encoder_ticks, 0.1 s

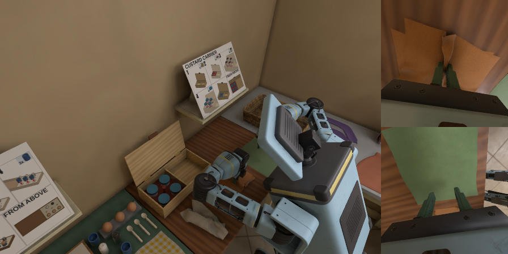R joints 135 59 -96 132 -81 89 -18, 387 -236 106, 0 0 -100, -100 0 0, 47. L joints 123 15 -100 110 88 -81 95, 410 8 13, 1 0 -100, 0 -100 0, 10. Torso joints 338. Base. Camera 38 812 1141, 51 -57 -65, -74 -67 0
3582,2719,959,3550,1126,3065,1848,47,3450,2224,912,3301,3044,1129,3130,10,338,0,0,2048

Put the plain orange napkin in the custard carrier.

3582,2719,959,3550,1126,3065,1848,47,3448,2223,910,3300,3043,1130,3130,5,338,0,0,2048
